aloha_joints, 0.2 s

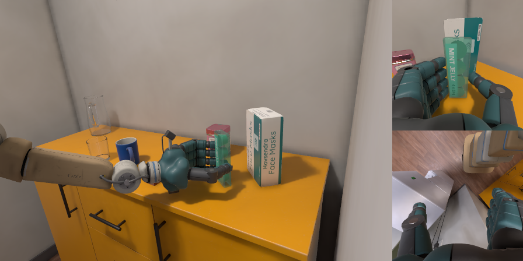R joints -20 146 141 116 -35 -49, 290 -338 347, 0 0 -100, 0 100 0, 156, tips 0 -96 181, 43 93 184, 14 93 184, -14 93 184, -43 93 184. L joints -1 13 67 -159 -18 -96, 597 396 75, 99 14 -10, 14 -99 0, 51, tips 0 40 180, 43 -37 183, 14 -37 183, -14 -37 183, -43 -37 183. Torso joints 719. Camera 423 -220 396, 18 93 -32, 97 -21 -8
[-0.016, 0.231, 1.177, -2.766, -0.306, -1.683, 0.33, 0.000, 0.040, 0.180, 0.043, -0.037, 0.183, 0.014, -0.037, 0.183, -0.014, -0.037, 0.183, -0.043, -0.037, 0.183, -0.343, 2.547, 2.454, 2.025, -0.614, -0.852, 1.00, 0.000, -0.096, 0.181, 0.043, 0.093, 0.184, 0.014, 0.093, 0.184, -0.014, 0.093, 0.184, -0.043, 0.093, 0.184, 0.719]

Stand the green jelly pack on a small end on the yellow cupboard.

[-0.018, 0.231, 1.181, -2.762, -0.301, -1.687, 0.34, 0.000, 0.041, 0.180, 0.043, -0.038, 0.183, 0.014, -0.038, 0.183, -0.014, -0.038, 0.183, -0.043, -0.038, 0.183, -0.342, 2.544, 2.453, 2.025, -0.617, -0.852, 1.00, 0.000, -0.096, 0.181, 0.043, 0.093, 0.184, 0.014, 0.093, 0.184, -0.014, 0.093, 0.184, -0.043, 0.093, 0.184, 0.719]
